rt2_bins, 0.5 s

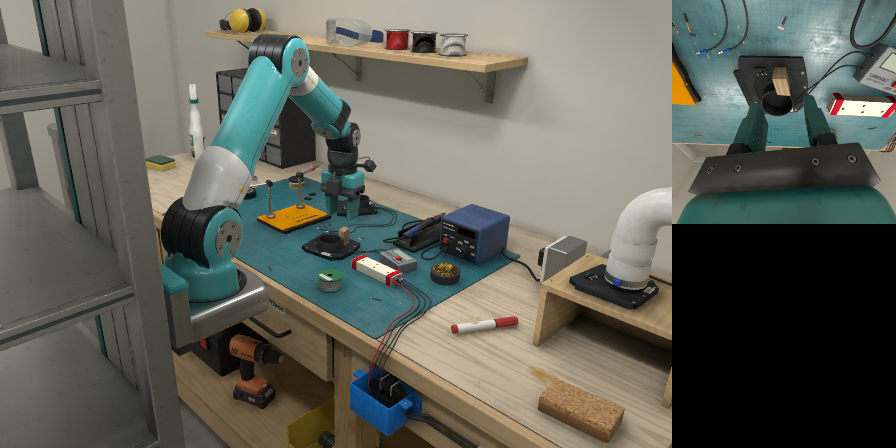R 692 42 1005, -1 0 -100, 25 -97 0, 46. Camera -213 -917 1537, 62 68 -39, 73 -68 0

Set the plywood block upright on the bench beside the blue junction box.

0 130 130 121 127 127 130 129
